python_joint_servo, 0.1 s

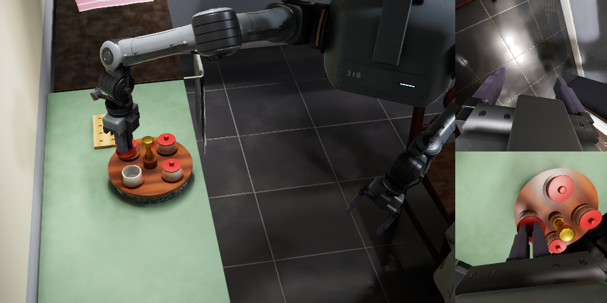R joints 115 12 112 100 59 19 76, 344 -611 1024, 0 0 -100, -99 15 0, 12. L joints -52 5 -25 127 0 -55 11, 162 34 789, 26 -38 -89, -15 -92 35, 94. Torso joints 468. Base. Camera 1464 86 2193, -69 -25 -68, -34 94 0
right.servo_j([1.998, 0.216, 1.961, 1.738, 1.023, 0.330, 1.330])
right.gripper.move(0.012)
left.servo_j([-0.902, 0.079, -0.441, 2.219, -0.005, -0.964, 0.185])
left.gripper.move(0.094)
torso.move(0.468)
base.move(0.000, 0.000, 0.000)

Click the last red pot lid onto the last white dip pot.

right.servo_j([1.955, 0.191, 2.025, 1.736, 0.992, 0.287, 1.371])
right.gripper.move(0.000)
left.servo_j([-0.903, 0.079, -0.441, 2.219, -0.007, -0.964, 0.186])
